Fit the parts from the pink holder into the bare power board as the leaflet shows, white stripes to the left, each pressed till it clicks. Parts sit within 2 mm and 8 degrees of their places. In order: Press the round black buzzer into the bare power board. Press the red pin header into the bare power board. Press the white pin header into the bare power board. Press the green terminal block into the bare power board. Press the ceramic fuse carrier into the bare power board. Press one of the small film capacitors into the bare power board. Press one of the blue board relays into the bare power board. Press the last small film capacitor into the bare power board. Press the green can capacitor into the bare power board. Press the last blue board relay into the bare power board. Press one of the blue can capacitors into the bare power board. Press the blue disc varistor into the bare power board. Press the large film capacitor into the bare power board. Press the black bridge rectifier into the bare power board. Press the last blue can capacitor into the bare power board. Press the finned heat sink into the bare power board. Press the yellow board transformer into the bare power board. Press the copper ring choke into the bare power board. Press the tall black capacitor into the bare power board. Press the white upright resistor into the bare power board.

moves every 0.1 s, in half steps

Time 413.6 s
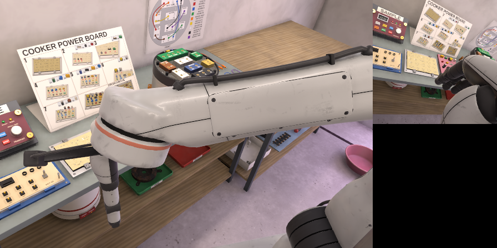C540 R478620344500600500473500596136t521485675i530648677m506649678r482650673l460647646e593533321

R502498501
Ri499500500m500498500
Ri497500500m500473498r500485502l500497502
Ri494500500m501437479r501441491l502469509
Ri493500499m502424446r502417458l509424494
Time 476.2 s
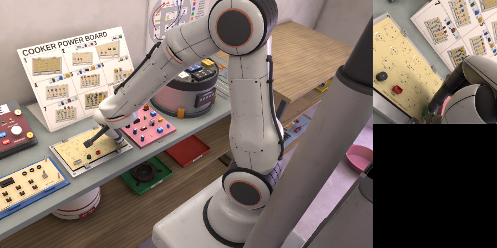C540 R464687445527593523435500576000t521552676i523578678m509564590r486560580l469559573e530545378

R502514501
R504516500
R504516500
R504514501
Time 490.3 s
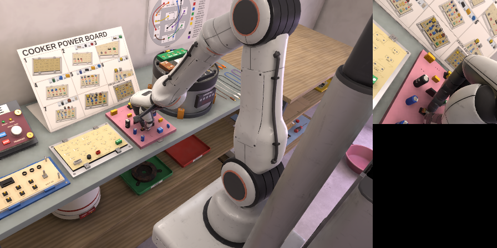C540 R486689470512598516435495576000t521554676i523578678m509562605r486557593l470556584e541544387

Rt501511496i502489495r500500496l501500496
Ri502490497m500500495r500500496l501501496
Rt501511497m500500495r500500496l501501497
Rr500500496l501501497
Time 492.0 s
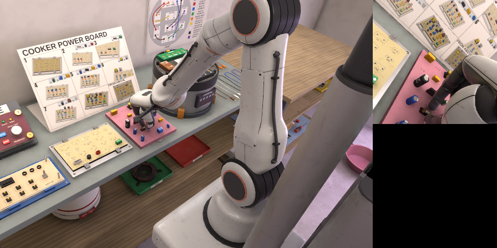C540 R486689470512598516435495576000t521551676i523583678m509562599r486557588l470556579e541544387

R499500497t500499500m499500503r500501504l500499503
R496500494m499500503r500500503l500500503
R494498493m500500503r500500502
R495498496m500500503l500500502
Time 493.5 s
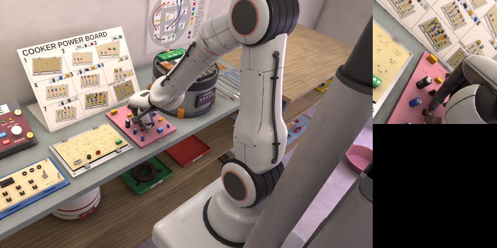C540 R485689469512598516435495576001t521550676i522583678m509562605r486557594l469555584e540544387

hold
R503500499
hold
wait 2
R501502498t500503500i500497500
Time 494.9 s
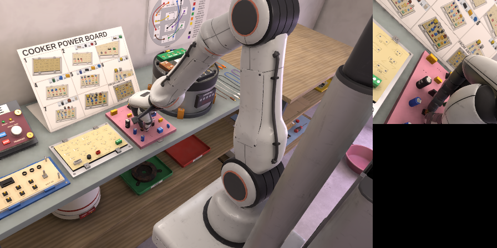C540 R485689468512598516435495576000t521555677i523578678m509562601r486557590l470556581e540544387

Rm500500495r500500496l500501497
R500498500i501495498m500500496r500500496l500501497
Rm500500496r500501497l500501497
R501494498
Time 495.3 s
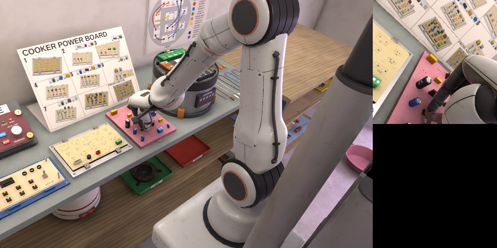C540 R485689469512598516435495576000t521555677i523577678m509562596r486558586l470557577e540544386

R501492498m500501498r499502498
hold
hold
hold
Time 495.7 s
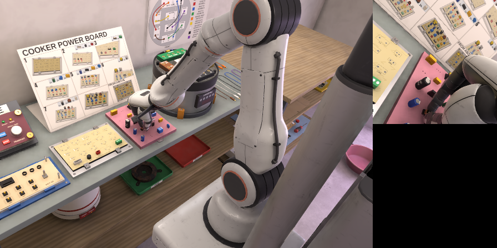C540 R485688468512598516435495576000t521555677i523577678m509563594r486559584l469558576e541544386

R502488501
R502478501
R503468499
R503462499
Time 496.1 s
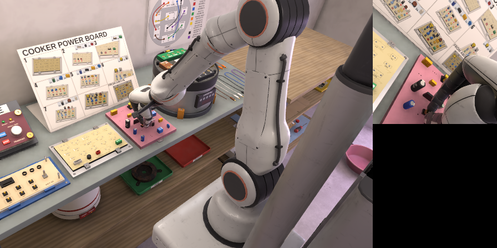C540 R485683468512598517435495576000t521555677i523577678m509563594r486559584l469558576e543543383

R498460495
R490470488
R478484474498500499500
R462494458497502497500
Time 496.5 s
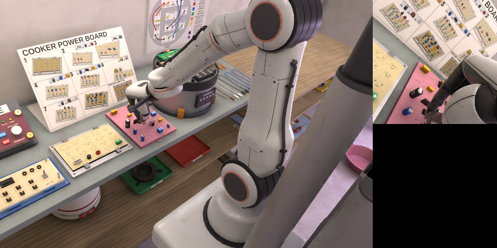C540 R481677465512598516435495576000t521555677i523577678m509563594r486559584l469558576e546541377

R449498442497502497500
R439500430496502499500
R434500426496502499500
R434500426494502498500
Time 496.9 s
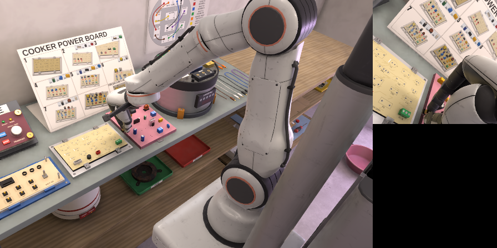C540 R468677449514598514437498578000t521555677i523577678m509563594r486559584l469558576e544541375

R439502434494502498500
R448506444
R463516461496502500500
R481528478
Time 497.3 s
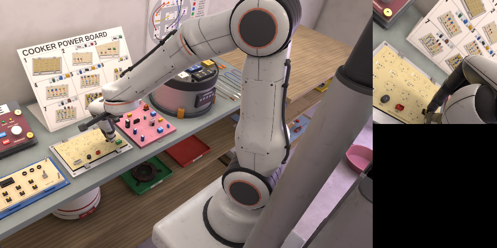C540 R458680438516598512438501579000t521555677i523577678m509563594r486559584l469558576e539542374

R493534491
R497526497
R500516500
hold
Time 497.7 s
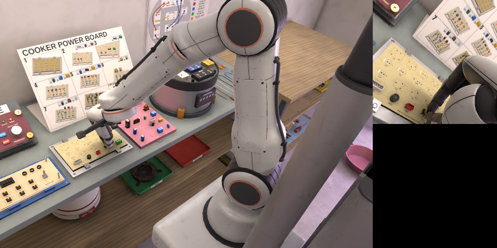C540 R457685437516598511438501579000t521555677i523577678m509563594r486559584l469558576e534544376

hold
hold
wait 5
R504500501
hold
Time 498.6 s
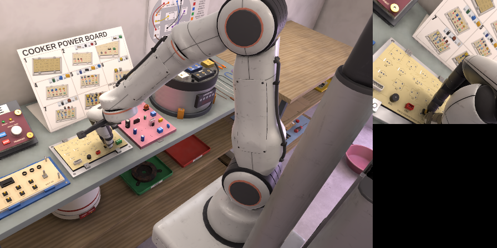C540 R457685437515598511438501579000t521555677i523577678m509563594r486559584l469558576e534544377

R504502500
R503504499
R502504501
R502504501
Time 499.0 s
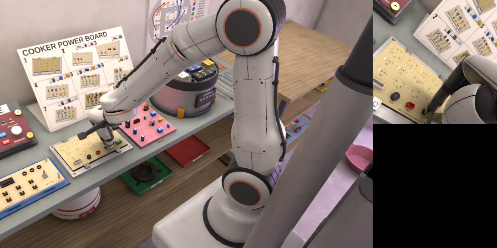C540 R457686437515598511438501579000t521555677i523577678m509563594r486559584l469558576e533544377

R502502501
R502502501
hold
hold
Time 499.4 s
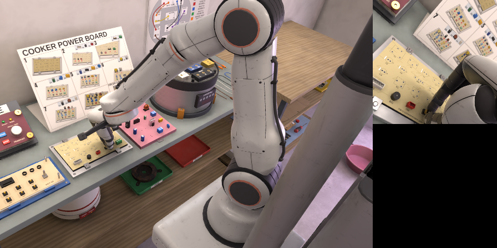C540 R457687438515598511438501579000t521555677i523577678m509563594r486559584l469558576e533544377

hold
R501500498
Rt501504499i500496499
Rt500501500i500499500
Rt500499500i500501500
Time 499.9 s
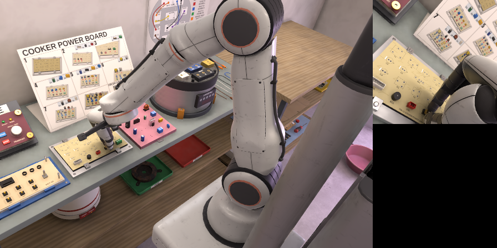C540 R457687437515598511438501579000t521554677i523578678m509563594r486559584l469558576e532544377

Rt500499500
Rt500498500i500502500
Rt500498500i500503500
Rt500494500i499506500m500500502r500500501l500500501
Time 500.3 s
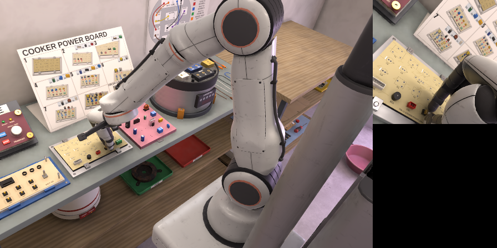C540 R457687437515598511438501579000t520552677i523580678m509563594r486559584l469558576e532544377

Rt501495500m500500503r500498504l500499502
Ri499504500m500500503r500497505
Rm500500503r500498505l500500502
Rm500500503r500500503l501500502
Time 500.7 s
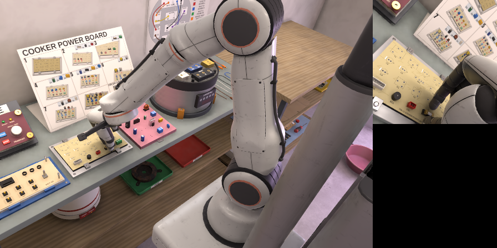C540 R457687437515598511438501579005t521548677i522585678m509563599r486556590l469557579e532544377

Ri500501500m500500503r500500503l501500502
Rm500500503r500500503l500500502
R503494499m500500503l500500502
R503492499502498501500m500500503r500501502l500500502
R501490498507494503500l501500502
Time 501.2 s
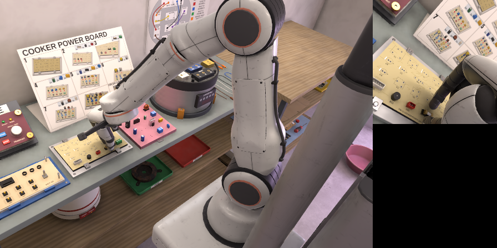C540 R457686437515598511438500578005t521548677i522585678m509563603r486557593l469557582e533544377

R500488500511492506500m500499502
R493486506l501499501
R489490513l500499501
R488496515500500500500l500499501
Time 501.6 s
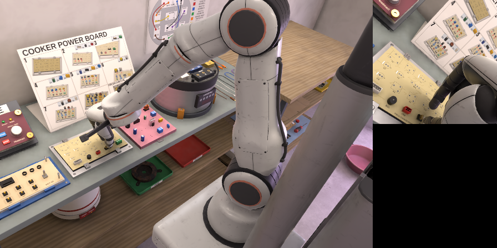C540 R455684439512598516435495576005t521548677i522585678m509562605r486557594l470556584e534544376

R491500512
R497502507
R501506503
R503508499
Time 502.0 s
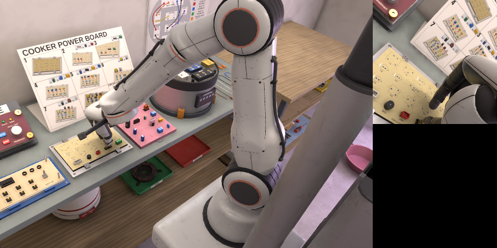C540 R454685441512598516435495576005t521548677i522585678m509562605r486557594l469555584e532544377

R503508499
R502508501
R502508501t501499500
R502508501
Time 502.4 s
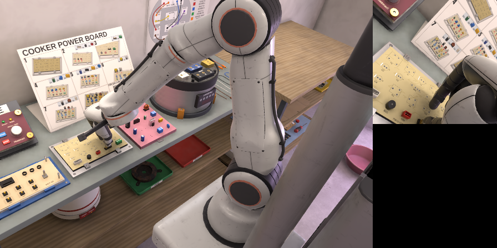C540 R454686440512598516435495576004t520548676i522585678m509562605r486557594l469555584e531544378

hold
hold
R504500501t503499500
R502494501
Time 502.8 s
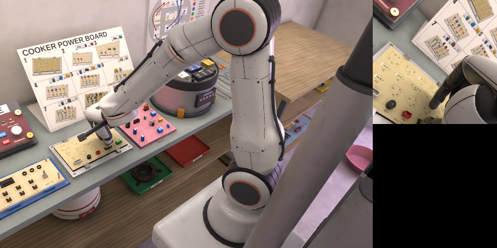C540 R454686440512598516435495576004t520548676i522585678m509562605r486557594l469555584e532545378

R502490501
R503484499t502499501
R504480501t500500501
R509478505t499502500i500499500
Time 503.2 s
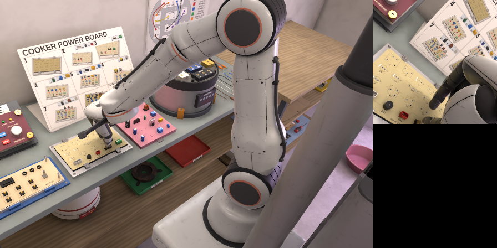C540 R454683441512598517435495576006t523547677i522585678m509562605r486557594l469555584e534544377

R520476516503500499500t499503499i500497500r500500499
R533476527503500497500t499505498i500495499m500500496r500500496l501501497
R547484541503500497500t500501500i500499500m499500500r500500499l501500500
R559494554504500495500t500499501r500500501
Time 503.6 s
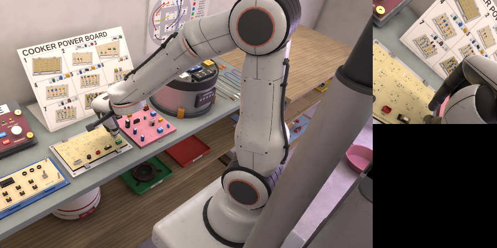C540 R461679446513597519435494576000t522551676i523581677m509562603r486557592l470556583e539542376

R569498562505500493500i500503501
R572500563505502493500m500500501l500500501
R574500564507502494500
R570498563507500494500
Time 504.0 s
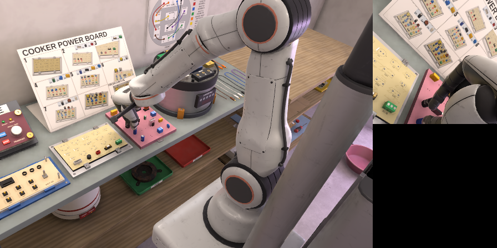C540 R476679461518596522435495576003t522549677i523584678m509562605r486557594l470556584e543542377

R572498565507500494500
R570500563507502494500
R569500560507502494500
R563500555507500494500
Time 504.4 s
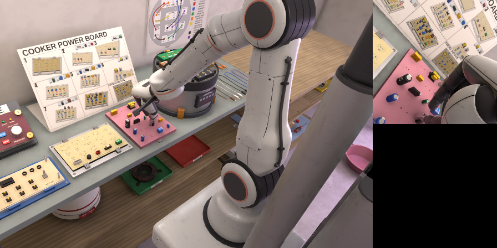C540 R491679475522594525435495576003t522549677i523584678m509562605r486557594l470556584e545542381

R551502547506500496500
R535506532505500498500
R519516518
R508524507
